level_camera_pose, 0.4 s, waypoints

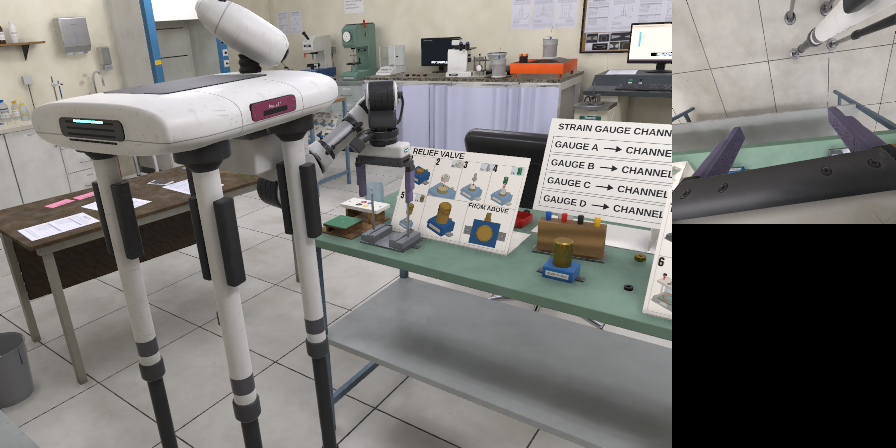R 89 385 1200, 0 100 0, -84 0 55, 110. Base. Camera 696, -2 35 94, 100 7 0
R522596550500600500416500555110 B500500500

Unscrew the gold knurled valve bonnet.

B600455499
